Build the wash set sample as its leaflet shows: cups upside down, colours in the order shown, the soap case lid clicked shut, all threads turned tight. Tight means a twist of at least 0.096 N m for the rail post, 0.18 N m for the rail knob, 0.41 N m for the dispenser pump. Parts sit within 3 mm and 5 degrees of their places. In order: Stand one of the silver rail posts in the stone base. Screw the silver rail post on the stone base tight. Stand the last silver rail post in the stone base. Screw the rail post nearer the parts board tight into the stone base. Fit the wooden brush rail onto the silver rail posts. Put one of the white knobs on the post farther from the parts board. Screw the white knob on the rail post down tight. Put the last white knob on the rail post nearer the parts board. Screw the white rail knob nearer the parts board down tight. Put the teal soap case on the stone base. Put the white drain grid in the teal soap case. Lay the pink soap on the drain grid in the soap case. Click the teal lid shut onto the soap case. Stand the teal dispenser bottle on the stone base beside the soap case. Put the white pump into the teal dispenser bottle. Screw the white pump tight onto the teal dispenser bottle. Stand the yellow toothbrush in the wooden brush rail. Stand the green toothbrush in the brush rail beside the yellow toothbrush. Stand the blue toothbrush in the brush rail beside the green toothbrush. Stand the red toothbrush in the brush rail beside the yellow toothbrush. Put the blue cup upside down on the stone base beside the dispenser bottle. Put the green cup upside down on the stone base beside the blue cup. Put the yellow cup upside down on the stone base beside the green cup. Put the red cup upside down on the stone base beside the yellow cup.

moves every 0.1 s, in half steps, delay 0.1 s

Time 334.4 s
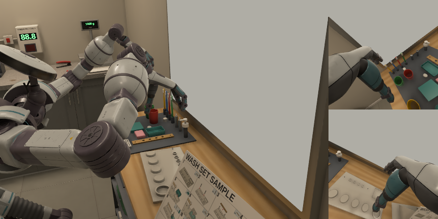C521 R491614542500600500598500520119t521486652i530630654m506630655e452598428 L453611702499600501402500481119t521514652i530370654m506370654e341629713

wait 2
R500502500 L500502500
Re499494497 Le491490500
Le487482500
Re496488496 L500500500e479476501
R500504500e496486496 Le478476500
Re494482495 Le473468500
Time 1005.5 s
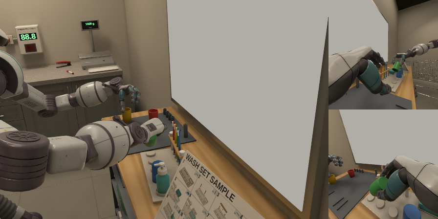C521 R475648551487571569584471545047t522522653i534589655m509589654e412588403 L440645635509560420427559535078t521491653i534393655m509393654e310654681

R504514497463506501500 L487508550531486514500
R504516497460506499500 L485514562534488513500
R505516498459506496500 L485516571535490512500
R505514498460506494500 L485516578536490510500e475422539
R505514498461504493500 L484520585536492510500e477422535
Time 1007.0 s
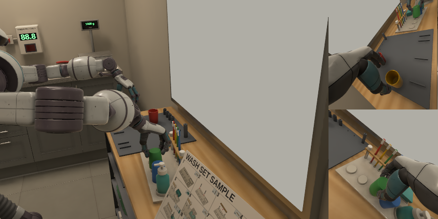C521 R478666547501600500589499545047t522522653i534589655m509589654e428569430 L429661699500600497411501545078t521491653i534393655m509393654e296610701

hold
hold
L501500498
hold
R500500500
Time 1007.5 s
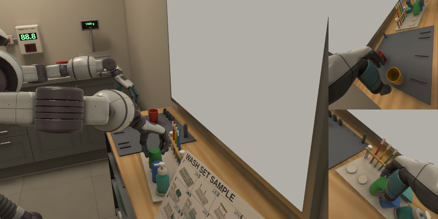C521 R478666547500600500589500545047t522522653i534589655m509589654e428569430 L429661700500600499411501545078t521491653i534393655m509393654e296610701

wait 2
R500502500
R500508500502500501500
R500510500
R500512500501500503500
R500510500
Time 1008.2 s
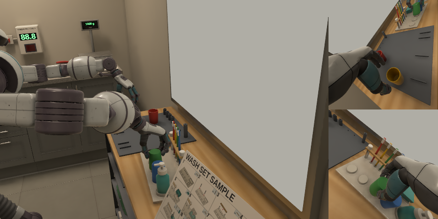C521 R478667547500600501589500545047t522522653i534589655m509589654e428571430 L429661700500600499411501545078t521491653i534393655m509393654e296610702

R500510500
R500510500
R500512500
R500512500
R500510500
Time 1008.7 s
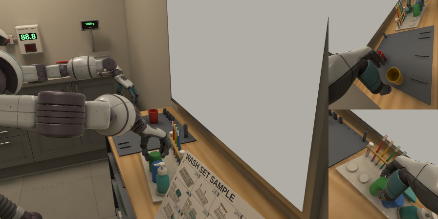C521 R478670547499600501589500545047t522522653i534589655m509589654e429573430 L429661700500600499411501545078t521491653i534393655m509393654e296610702

R498508499
hold
R500500500
hold
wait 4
L496512486
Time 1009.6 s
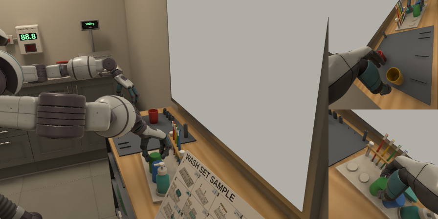C521 R478671547499600501589500545047t522522653i534589655m509589654e429574430 L429661700500600499411501545078t521491653i534393655m509393654e296610701

L491526475
L490542472502502501500
L492550477
L496548486
R500500500 L498536495
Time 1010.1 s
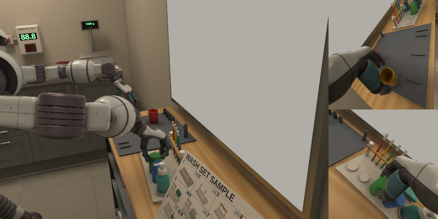C521 R478671547499600501589500545047t522522653i534589655m509589654e429574430 L427669695500600500411500546078t521491653i534393655m509393654e294611701

L500518500
L500506500
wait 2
Rt502512499i499494499m499495499 Lt500497500i500501500m500502500
Rt501504500i500498500m500498500 Lt500494500i500504500m500505500
Rt500499500i500501500m500501500 Lt500494500
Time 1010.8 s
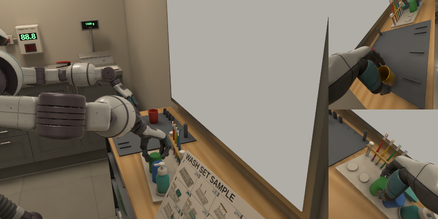C521 R478671547499600501589500545047t522521654i534589655m509589655e429574430 L427674694500600500411500546076t521490653i534394655m509394654e294613700

Lt500495500i500504500m500505500
Ri500501500m500501500 Lt500496500i500505500m500505500
Rt500499500i500501500m500501500 Lt500496500i500505500m500505500
Rt500497500i500503500m500503500 Lt500496500i500505500m500505500
Rt500494500i500508500m500508500 Lt500496500i500505500m500505500
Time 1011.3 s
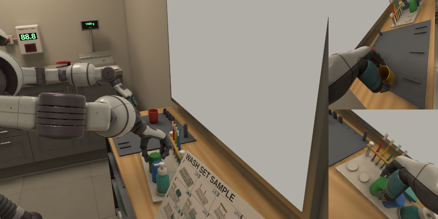C521 R478671547499600501589500545052t522519654i534591655m509591655e429574430 L427674694500600500411500546060t522482653i534401655m509402654e294613701

Rt500492500i500511500m500510500 Lt500496500i500506500m500505500
Rt500491500i500512500m500511500 Lt500501500i500506500m500505500
Rt500493500i500509500m500509500 Lt500498500i499501500m500501500
Lt500492499i499502499m500502499
Rt500499500 Lt501485498i499504499m500503499
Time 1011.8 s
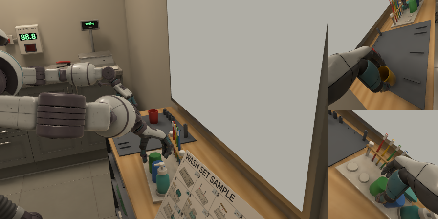C521 R478671547499600501589500545077t521508654i534606655m509606655e429574430 L427674694500600500411500546055t522482653i534406655m509407655e294613701

Rt500501500 Lt501485498i500506499m500505498
R500498500 L500498500t501485498i500508499m500507498
R500490500 L500490500
R500478500 L500478500i499508499
R497462501504500500500 L501462494498500499500
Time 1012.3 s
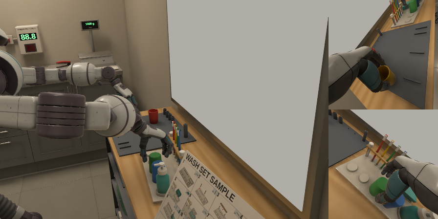C521 R478670547499600501589500545078t521509654i534607655m509607655e429573430 L427673694500600500411500546052t522479653i534406655m509407654e294613701

R495448502508498502500 L503452486494498499500
R488440501516494504500e479474466 L510452464483498498500
R483440502524490506500e472484451 L518456444472498494500
R478444504530486507500e466500441 L523466431464498495500
R478450504534486509500e467508444 L524474425462498495500
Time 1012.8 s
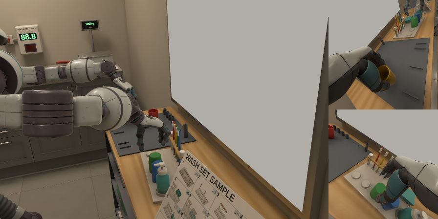C521 R475655548496599515587496550078t521509654i534607655m509607655e424568422 L429661684503599484411510544052t521479653i534406655m509407654e294612701

R479452505536486510500e466508445 L527474424463498494500e514548487
R475458505537486511500e466514448 L524480422463498494500
R479450505539488507500e466508453 L524472425463500494500
R478458504538490509500 L524482422462502495500
R479460505538492509500 L525480423461502493500
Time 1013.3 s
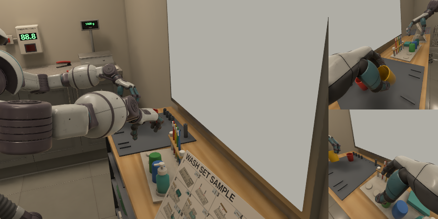C521 R468642551485588545580484557078t521509654i534607655m509607655e416571408 L436653662508587452411528536052t521479653i534406655m509407654e298625697

R481464506540494510500 L525482423461504493500
R481466506539498507500 L522482428465508493500
R483468507537500506500 L519482435469510495500
R486476504533500506500e481564476 L514488453477510497500
R489482503529502504500e478582477 L510494469486508497500
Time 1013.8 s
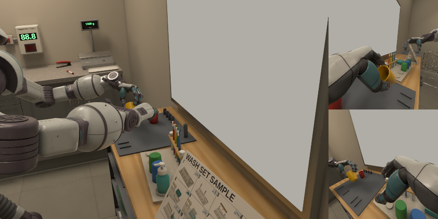C521 R463631553478567571580471553078t521509654i534607655m509607655e409577400 L442648642508567427415543530052t521479653i534406655m509407654e306643688

R488486505527504505500e476592481 L507496479490506497500
R491484504527504505500e474594484 L506494480492506498500
R491488504527506505500e473596488 L506494480490506497500
R491488504527508505500e471596491 L508494477490506497500
R491490504528508503500e471592496 L513488459482506500500
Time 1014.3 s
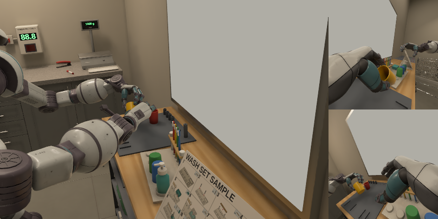C521 R461626555479548585583463541078t521509654i534607655m509607655e403598396 L444646635506560420418548531052t521479653i534406655m509407654e312650683

R491492504528508503500e470588500 L519480435473506499500e530538469
R494494503527510505500 L525472418470502502500
R495492504528512506500 L527468410468496505500
R495494504530510507500e463604519 L525470416468494505500
R496496503529508504500 L521474427472492506500
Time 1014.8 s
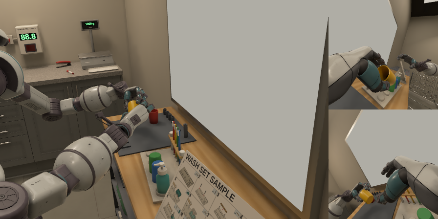C521 R460622556486526596587458524078t521509654i534607655m509607655e396620396 L450638615503538408417553519052t521479653i534406655m509407654e319660675

R499500502527508505500e458604528 L519476435474492506500
R509504500524506506500e483550518 L517478439477492506500
R513504498520502504500e507502508 L517478443479490505500
R514510496517498502500e517480502 L517480448481490506500
R517512493514494503500e523470499 L516480445480490508500
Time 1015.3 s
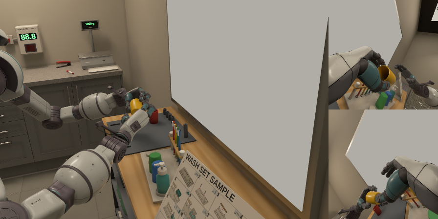C521 R461621555489504599590458512078t521509654i534607655m509607655e390637400 L455631598509518402414550501052t521479653i534406655m509407654e322669665

R517512493508490502500 L518476437477488508500
R518512492500490500500 L518476437477488508500e509516480
R511506492498494499500 L512480452483492507500
L506488472489494503500
L502496488
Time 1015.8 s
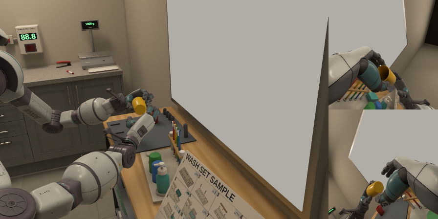C521 R465624553483500598589457516078t521509654i534607655m509607655e396627400 L459624584516501401411543486052t521479653i534406655m509407654e324673660

R499500502
hold
hold
Lt502486498m499507499
hold
hold
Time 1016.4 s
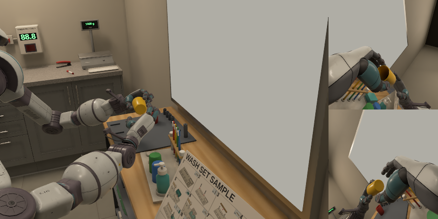C521 R465624554483500598589457516078t521509654i534607655m509607655e396627400 L460624583518500402411543484052t521479653i534406655m509407654e324674659

R503498515502500501500
R505498532
R502498547502498501500 L502500501
R499498549
R496498541
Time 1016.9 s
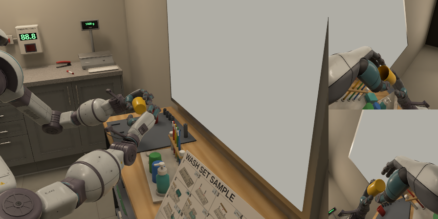C521 R465623560482499598589458516078t521509654i534607655m509607655e399631404 L460624583518500402411543484052t522479653i534406655m509407654e325674659

R497498528
R497498514
hold
R500500500
hold
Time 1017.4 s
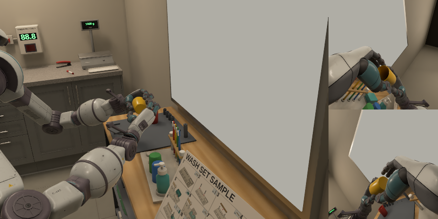C521 R464623566482499598589458516078t521509654i534607655m509607655e400636409 L460624583518500402411543484052t522479653i534406655m509407654e325674659

Ri500501500m500498500
Rt500503500i500498500m500495500
hold
Rt500504500m500495500
Rt500503500i500498500m500495500
Rt500503500i500497500m500495500
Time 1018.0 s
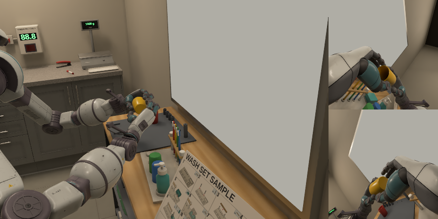C521 R465623566482499598589458516072t522512654i534605655m509602655e400636410 L460624583518500402411543484052t522479653i534406655m509407654e325674659

Rt500503500m500494500
Rt500504500i500497500m500494500
Ri500497500m500494500
Rt500504500i500496500m500494500
Rt500504500i500495500m500494500
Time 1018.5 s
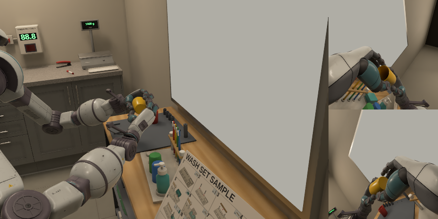C521 R465623566482499598589458516060t522516654i534601655m509593655e400636410 L460624583518500402411543484052t522479653i534406655m509407654e325674659

Rt500504500i500495500m500494500
Rt500504499i500494499m500500499
Rt500505499i500493499m500501499 Lt500485498
Rt500499500i500493500
Ri500495500
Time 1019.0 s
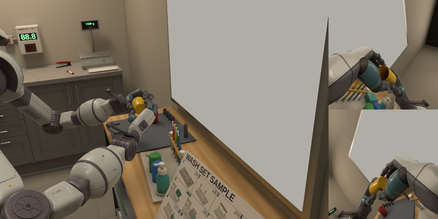C521 R465623566482499598589458516050t522521653i534592655m509590655e400636410 L460624583518500402411543484052t522479653i534406655m509407654e325674659

Rt500505500i499499500m500497500
Rt500512499i499497499m500495499
Rt501516497i499494498m500493498
Rt501514498
Rt501514498i499491499m499492498
Ri499492499
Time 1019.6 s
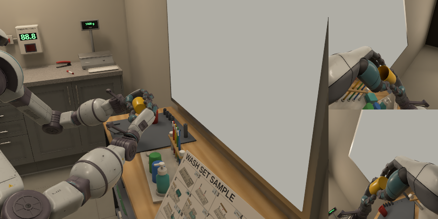C521 R465623566482499598589458516047t521523653i533590655m509589654e400636410 L460624583518500402411543484052t521479653i534406655m509407654e325674659

hold
Lt500489499i500506499m500505499
Lt500496500i500502500m500502500
Lt500501500i500499500m500499500
hold
Li500499500m500499500
Lt500501500i500499500m500499500
Lt500503500i500497500m500497500
Lt500507500i500493500m500491500
Lt500509500i500491500m500489500
Li500491500m500491500
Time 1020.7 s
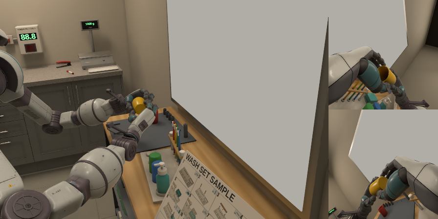C521 R465623566482499598589458516046t521523653i533590655m508589654e400636410 L460624583518500402411543484066t521486653i534400655m509400655e325674659

hold
hold
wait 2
R501500498 L499500502
R501500489 L497500510
R504502480 L496500520
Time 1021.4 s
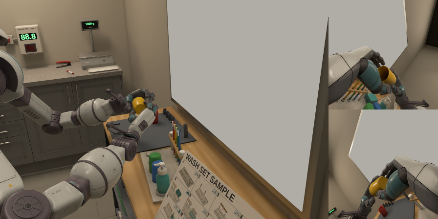C521 R465623566482499598589458516046t521523653i533590655m508589654e400636409 L460624583518500402411543484078t521491653i534393655m509393655e325674659

R509508471496500498500 L494502537503500499500
R512516468493500496500 L492504553505500498500
R511520479488498496500 L490512570514498496500
R510524494486498497500 L489524580521496491500e472482526
R511530506480500494500 L490528583530494486500e476480528
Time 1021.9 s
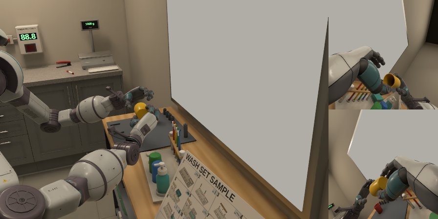C521 R467627559482505598588457519046t521523653i533590655m508589654e400629404 L458626597519507402412546486078t521491653i534393655m509393655e320672662

R513538509474500493500 L493532578534494487500e480480528
R514542508470500493500 L495532572534494487500e483478527
R517542507465500493500 L496532571536494488500
R514540508461502493500 L496532571537494490500
R511534508461502493500 L498532572536494492500
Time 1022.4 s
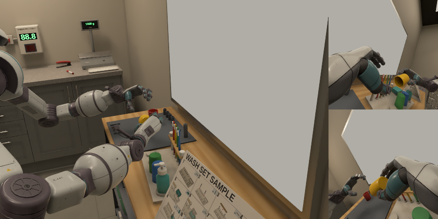C521 R471639562483532593586458530046t521523653i533590655m508589654e405621405 L456636618527534410420560498078t521491653i534393655m509393655e315667669

R507530508460502494500 L500532568538492493500
R506522506460502494500 L503530563539492496500
R504516505460504494500 L506528557538492502500e489446546
R503510504461504497500t500515498 L509524550536492505500e492440548
R500506504460504499500 L511516540528494506500e497446539
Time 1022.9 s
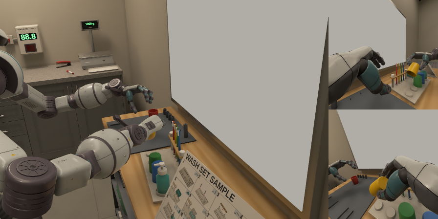C521 R473647563488564576585467541046t521523653i533590655m508589654e411610407 L458646636534562429421560514078t521491653i534393655m509393655e311657678

R500500504460504499500 L510512528521494507500
R498500504461504497500 L511510522519494508500
R495500504461502497500 L512508520518494509500
R497502505460500494500 L515510531522492514500
R501506507460498494500 L518512546527492517500
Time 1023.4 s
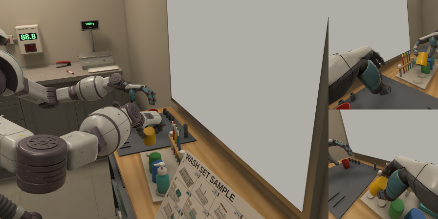C521 R473649563491587549586482548046t520523653i533590655m508589654e418597413 L461650644532577444416550521078t521491653i534393655m509393655e312645686

R502512510461496493500 L519514558530492520500
R503516511464492492500 L521516568530490520500
R503522511464488490500 L520514577533490520500
R503524511466486491500 L518516580532490521500
R503522511472486492500 L520514586532490521500
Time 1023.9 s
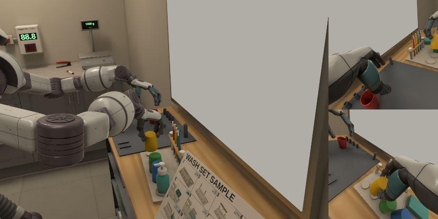C521 R473654564496599516581494558046t520523653i533590655m508589654e427588426 L465655663519594471407527525078t521491653i534393655m509393655e320631693

R502522510481486492500 L520516586532492521500
R503526506488488493500e512490524 L518514580530494520500
R503532504491492495500e509498521 L514512571526494519500
R501534503495496497500 L511510556520494513500
R499532502 L508506536514496508500
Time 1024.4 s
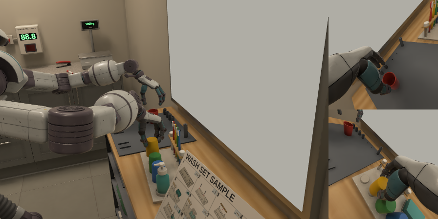C521 R474662565501600501575498566046t520523653i533590655m508589654e431585435 L469660686502600496402503522078t521491653i534393655m509393655e332625693

R497522501 L503504515
R500506500500500500500
L500500500
hold
hold
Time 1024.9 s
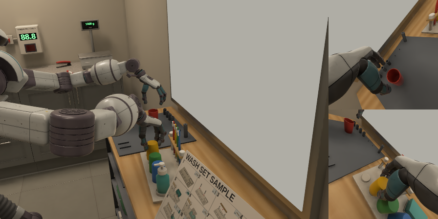C521 R474666565501600501575499567046t520523653i533590655m508589654e432588436 L470660690500600500402500521078t521491653i534393655m509393655e335624692

L500500500
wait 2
R500502500
R500506500499500502500
R501508498498500504500
R501510498498500504500
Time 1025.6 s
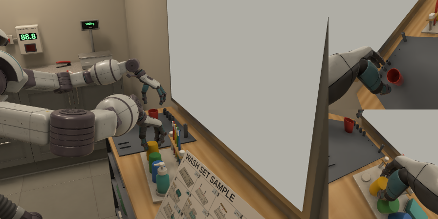C521 R474666565500600500575500567046t520523653i533590655m508589654e432588436 L470660690500600500402500521078t521491653i534393655m509393655e335624692

R498510499
R498510499
R500510500
R500510500
R500512500
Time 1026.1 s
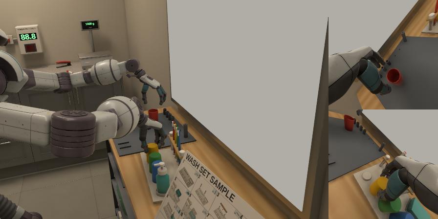C521 R474669565499600500575501567046t520523653i533590655m508589654e432589437 L470660690500600500402500521078t521491653i534393655m509393655e335624692

R500512500
R500508500
R500502500
Rt502515498m500492498
hold
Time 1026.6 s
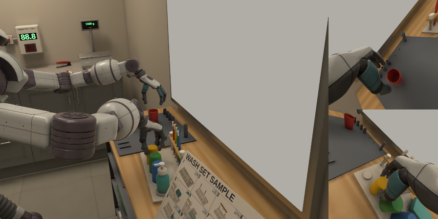C521 R474671565499600500575501567046t520523653i533590655m508589654e432591437 L470660690500600500402500521078t521491653i534393655m509393655e335624692

hold
L498514487
L496532478
L495548475
L497554480
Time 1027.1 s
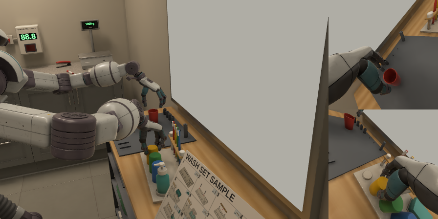C521 R474671565499600500575501567046t521522653i533590655m509588654e432591437 L469665687500600500402500521078t521491653i534393655m509393655e334625692

L498552487
L498538495
L498520499
hold
hold
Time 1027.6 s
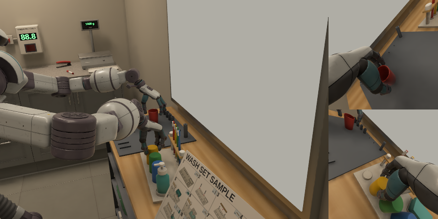C521 R474671565499600500575501567046t521522653i533590655m509588654e432591437 L469675684500600500402500521078t521491653i534393655m509393655e332630691

Rt501511498i500495499m500494498 Lt500496500i500502500m500502500
Rt500504500i500498500m500498500 Lt500493500i500505500m500505500
Rt500499500i500501500m500501500 Lt500493500
Lt500495500i500505500m500505500
Ri500501500m500501500 Lt500496500i500505500m500505500
Rt500499500i500501500m500501500 Lt500497500i500505500m500505500
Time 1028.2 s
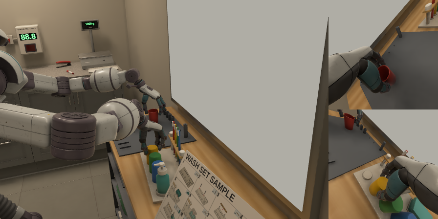C521 R474671565499600500575501567050t521520653i534591655m509590655e432591437 L469675684500600500402500521065t521484653i534399655m509399655e332630691

Rt500497500i500503500m500503500 Lt500497500i500505500m500505500
Rt500494500i500507500m500510500 Lt500496500i500505500m500505500
Rt500492500i500509500m500511500 Li500505500m500505500
Rt500491500i500511500m500512500 Lt500501500i500505500m501505500
Rt500493500i500509500m500509500 Lt500496500i499502500m500502500
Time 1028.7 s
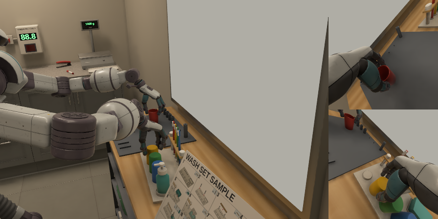C521 R474671565499600500575501567066t521514654i534600655m509600655e432591437 L469675684500600500402500521055t521481653i534406655m509406655e332630691

Lt501489499i499503499m500503499
Rt501499500 Lt501483498i499504499m500504498
Lt501485498i500506499m500505498
R500498500 L500498500t501485498i500508499m500508498
R500490500 L500488500
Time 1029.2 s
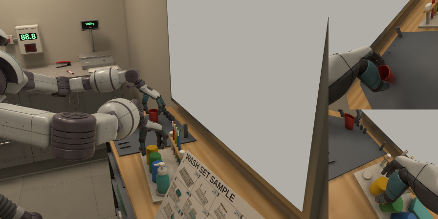C521 R474671565499600500575501567078t522509653i534607655m509607655e432591437 L469675684500600500402500521053t522479653i534406655m509406654e332630691

R500478500 L501476498
R499464497502500501500e498478492 L500462496496500500500i499508499
R498454495505500503500e494470481 L498452487492500502500
R496448486514502508500 L497452471483498502500
R494450477523504512500 L497460455473498504500e502496501
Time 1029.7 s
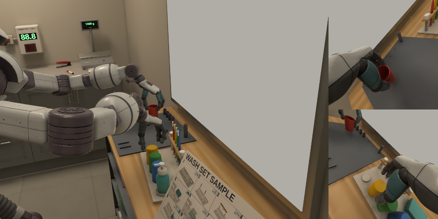C521 R474662564498600503575500567078t522509653i534607655m509607655e431587435 L469666682499600496402500520052t522479653i534406655m509407654e333627691

R495454470529504513500 L498468444465498502500
R494460469533506515500 L496474439462498503500
R493464471534506516500 L495480436461498504500
R494466474536506517500 L497476437460498503500
R493468476537506515500e460516443 L495478436460500503500
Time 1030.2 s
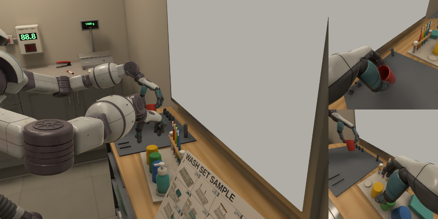C521 R472650558486594531578491562078t522509653i534607655m509608655e423589418 L468658665497593464402504518052t522479653i534406655m509407654e334629690

R493468478536506513500 L495476434460502503500
R492470480536506513500 L495476429461506502500
R492474482536506513500 L495476429462508500500
R493476487537506511500 L497476433466510500500e511528479
R493476492537506511500 L498478440471512498500e516524479
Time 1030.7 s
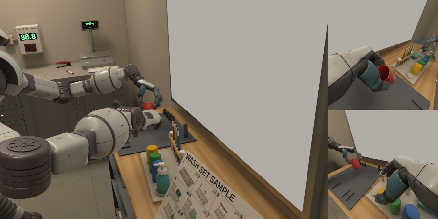C521 R469641554479576561583481553078t522509653i534607655m509608655e412594404 L466650645494575434402509519052t522479653i534406655m509407654e335638686

R492478494537506511500 L499482454479512498500
R492484498536506508500 L497488467485510499500
R492486502537506506500 L498486465486510497500
R492488507536508505500 L497482455482510495500
R495492509529508504500 L494476438475506491500
